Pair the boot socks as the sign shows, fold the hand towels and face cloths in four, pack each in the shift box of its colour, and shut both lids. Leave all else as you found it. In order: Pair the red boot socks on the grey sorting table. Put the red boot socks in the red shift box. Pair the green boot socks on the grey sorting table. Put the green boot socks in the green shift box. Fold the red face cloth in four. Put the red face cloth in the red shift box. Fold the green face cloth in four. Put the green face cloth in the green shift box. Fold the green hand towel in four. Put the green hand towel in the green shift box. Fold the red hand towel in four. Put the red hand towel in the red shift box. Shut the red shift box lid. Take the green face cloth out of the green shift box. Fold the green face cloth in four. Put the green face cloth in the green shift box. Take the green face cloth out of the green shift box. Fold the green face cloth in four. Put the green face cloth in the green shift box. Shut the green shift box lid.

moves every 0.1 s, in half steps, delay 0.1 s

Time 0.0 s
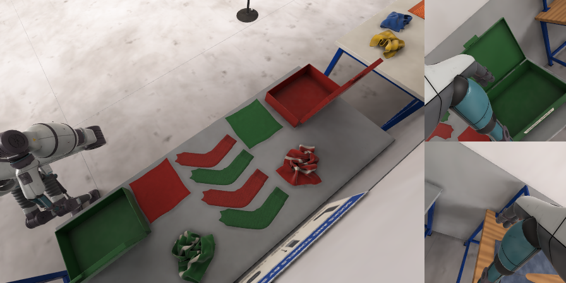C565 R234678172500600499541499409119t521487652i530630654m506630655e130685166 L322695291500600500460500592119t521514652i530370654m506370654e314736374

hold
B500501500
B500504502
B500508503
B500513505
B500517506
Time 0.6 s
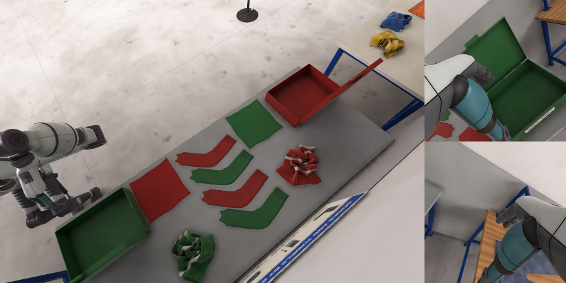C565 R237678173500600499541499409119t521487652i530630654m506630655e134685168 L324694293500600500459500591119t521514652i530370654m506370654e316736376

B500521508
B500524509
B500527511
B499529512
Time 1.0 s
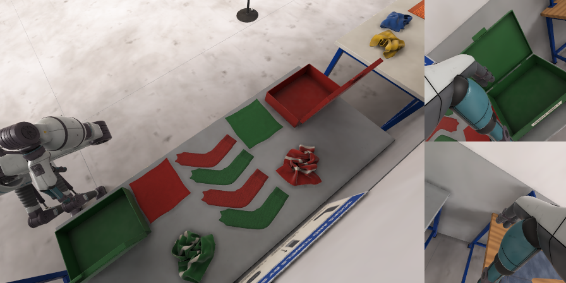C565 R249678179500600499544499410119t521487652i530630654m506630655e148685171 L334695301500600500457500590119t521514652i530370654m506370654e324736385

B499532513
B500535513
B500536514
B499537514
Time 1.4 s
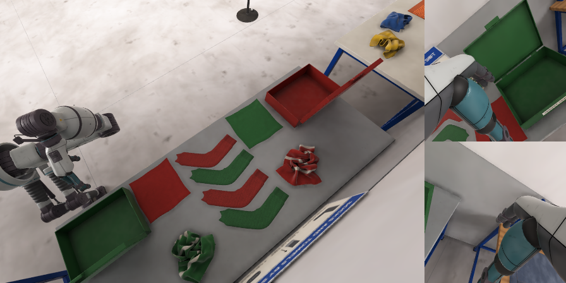C565 R267678189500600499547499412119t521487652i530630654m506630655e167684178 L347694315500600500453500588119t521514652i530370654m506370654e335736398

B499538515
B500539515
B500539515
B499538514
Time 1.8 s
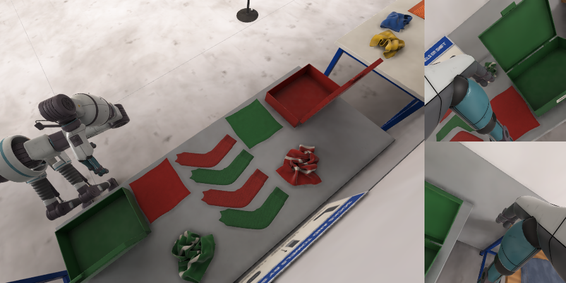C565 R288678202500600499551499414119t521487652i530630654m506630655e188684186 L362695331500600500449500586119t521514652i530370654m506370654e346736413

B499537514
B500535514
B500533513
B500531512
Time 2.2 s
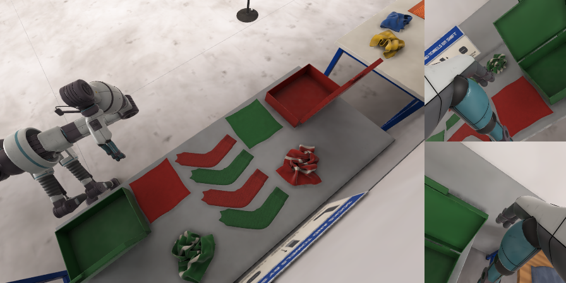C565 R308678215500600499555499416119t521487652i530630654m506630655e208684194 L376695346500600500446500584119t521514652i530370654m506370654e356736428

B500529511
B500526510
B499522509
B499518507
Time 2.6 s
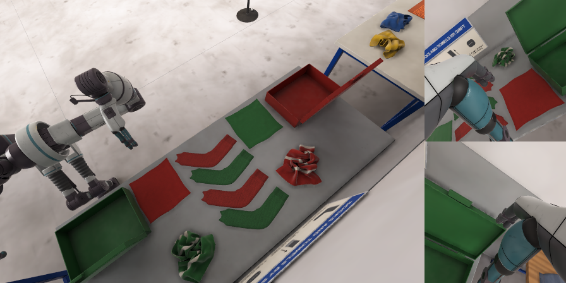C565 R322678225500600499557499418119t521487652i530630654m506630655e222684201 L386695359500600500443500582119t521514652i530370654m506370654e363736439

B500514506
B500511504
B500507503
hold
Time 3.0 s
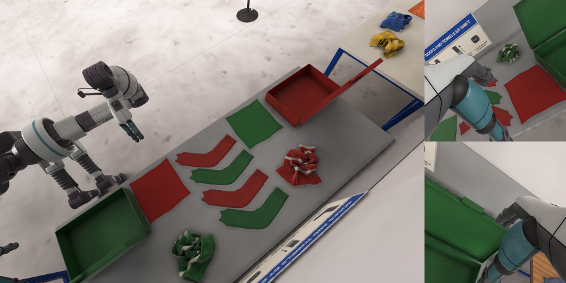C565 R329678230500600499559499419119t521487652i530630654m506630655e228684204 L391695365500600500442500581119t521514652i530370654m506370654e366737444

B500502500
B500504499
B500508500
B500512500
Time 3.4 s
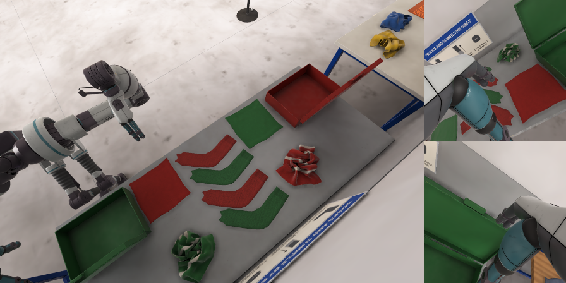C565 R329678230500600499558499419119t521487652i530630654m506630655e229685205 L391694365500600500442500581119t521514652i530370654m506370654e367736445

B500515500
B500518500
B500520500
B500523499
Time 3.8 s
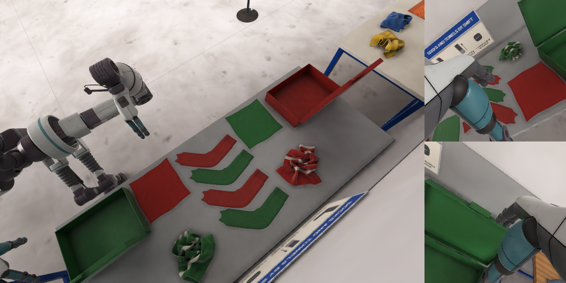C565 R335678235500600499559499419119t521487652i530630654m506630655e235685209 L397695369500600500442500581119t521514652i530370654m506370654e373736449

B500526499
B500529500
B500530500
B500532500
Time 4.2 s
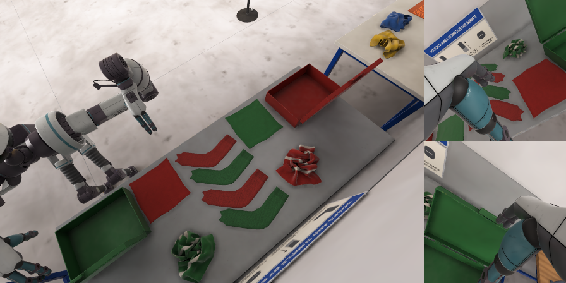C565 R344678241500600499558499419119t521487652i530630654m506630655e245685216 L406695376500600500442500581119t521514652i530370654m506370654e383736456

B500534499
B500536499
B500537499
B500538500
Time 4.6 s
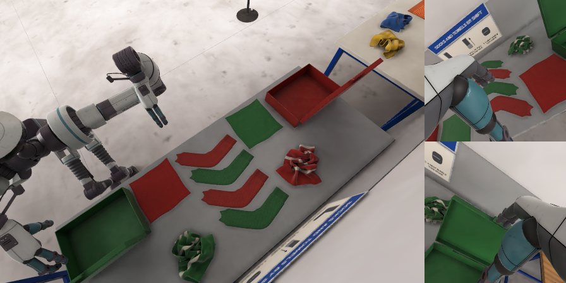C565 R356678249500600499558499419119t521487652i530630654m506630655e257685225 L418695384500600500442500582119t521514652i530370654m506370654e395736464

B500539500
B500540499
B500540499
B500540499
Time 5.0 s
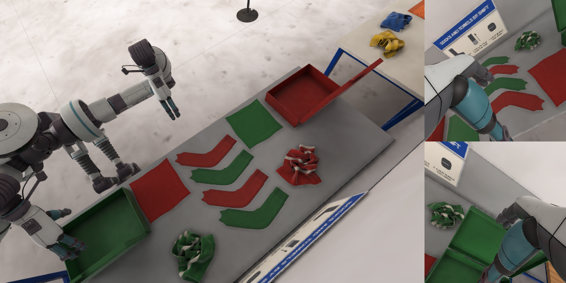C565 R370678259500600499558499419119t521487652i530630654m506630655e270685235 L432695394500600500442500582119t521514652i530370654m506370654e409736474

B500540500
B500539500
B500538499
B500537499
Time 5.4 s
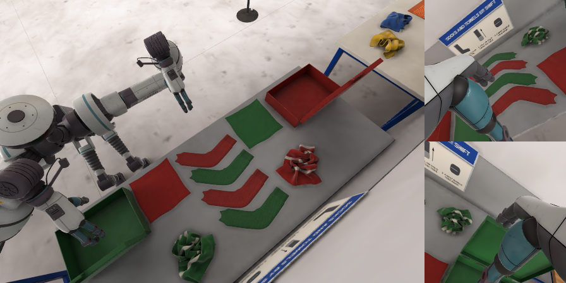C565 R385678270500600499558499419119t521487652i530630654m506630655e284685244 L448695405500600500442500582119t521514652i530370654m506370654e423736484

B500536499
B500534500
B500532500
B500530500
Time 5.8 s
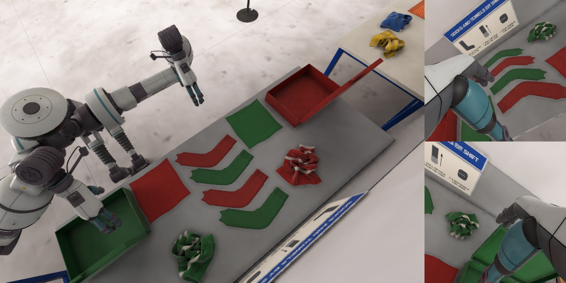C565 R396678277500600499558499418119t521487652i530630654m506630655e296685253 L459695412500600500443500582119t521514652i530370654m506370654e436736492

B500529499
B500526499
B500523500
B500520500
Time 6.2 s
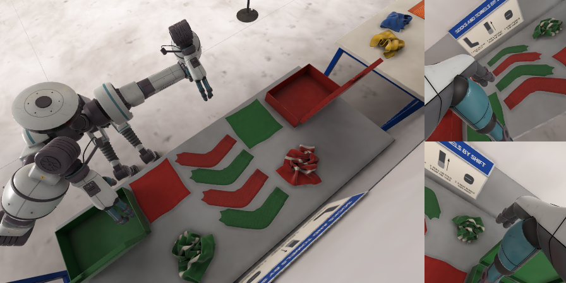C565 R405678284500600499558499418119t521487652i530630654m506630655e305685259 L468695418500600500443500582119t521514652i530370654m506370654e445736498

B500518500
B500515500
B500511500
B500508500
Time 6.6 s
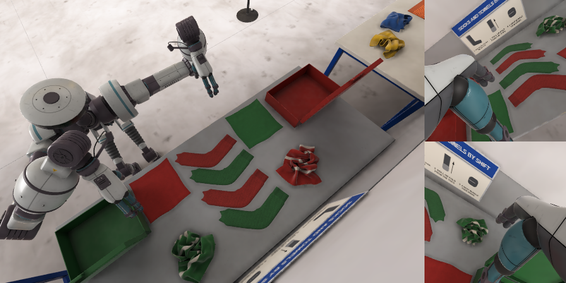C565 R411678288500600499558499418119t521487652i530630654m506630655e310684263 L474695423500600500443500582119t521514652i530370654m506370654e450736502

B500505500
hold
hold
hold
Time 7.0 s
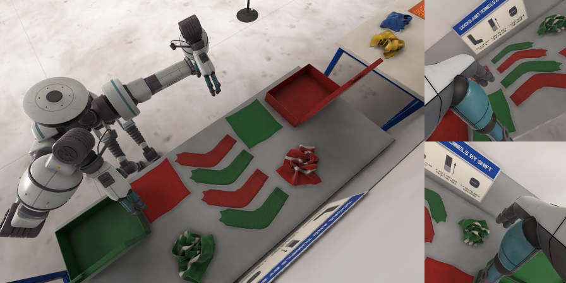C565 R412678289500600499558499418119t521487652i530630654m506630655e311684264 L476695424500600500443500582119t521514652i530370654m506370654e451736503

B500501500
B500503500
B501507500
B502510500
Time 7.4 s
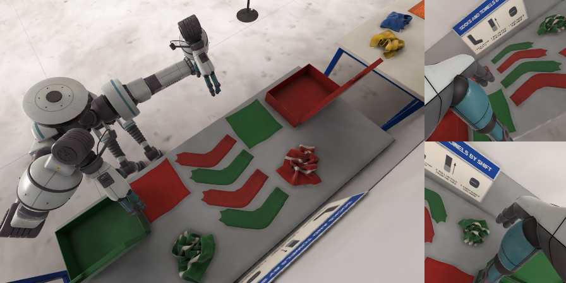C565 R413678289500600499558499418119t521487652i530630654m506630655e312685264 L476695424500600500443500582119t521514652i530370654m506370654e452736503

B502513501
B502516501
B502519501
B503521500
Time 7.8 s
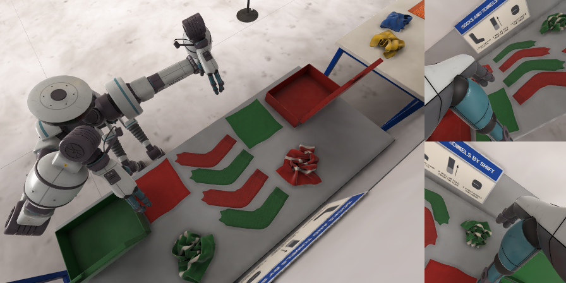C565 R418678292500600499558499419119t521487652i530630654m506630655e319685268 L481695427500600500443500582119t521514652i530370654m506370654e458736507

B504523500
B504526501
B504529501
B504531501
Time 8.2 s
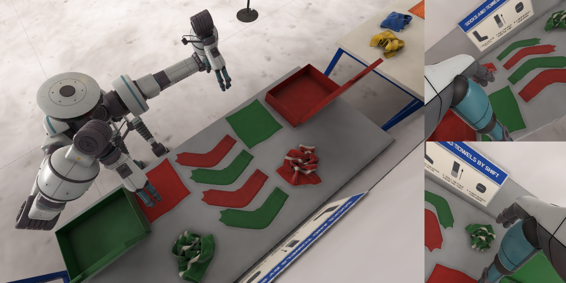C565 R428678297500600499558499419119t521487652i530630654m506630655e329685273 L491695432500600500442500582119t521514652i530370654m506370654e468736512

B504533501
B505535501
B505536501
B505537501
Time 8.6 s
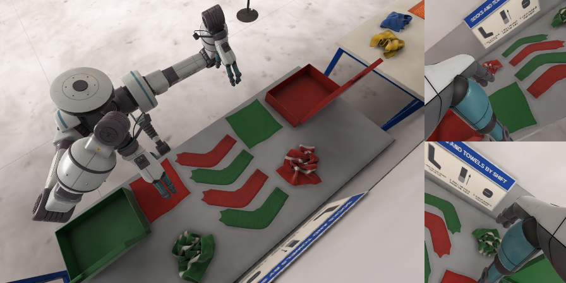C565 R441678305500600499558499419119t521487652i530630654m506630655e342684280 L504695439500600500442500582119t521514652i530370654m506370654e481736519

B505538501
B506539501
B506540502
B506540502
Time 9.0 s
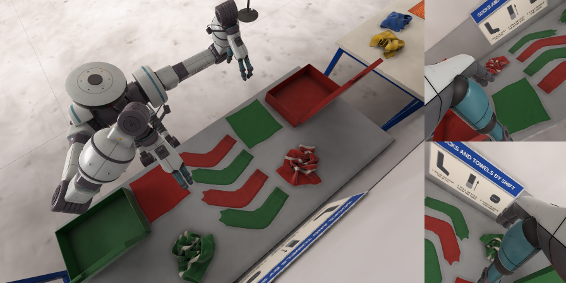C565 R457678313500600499559499419119t521487652i530630654m506630655e358685287 L519695448500600500442500581119t521514652i530370654m506370654e496736528

B505540501
B505540501
B505539501
B506538501
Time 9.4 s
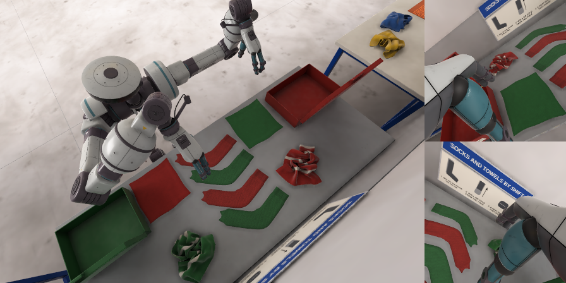C565 R473678321500600499559499419119t521487652i530630654m506630655e374685296 L534695457500600500442500581119t521514652i530370654m506370654e511736537

B506537501
B505536501
B504535501
B504534501
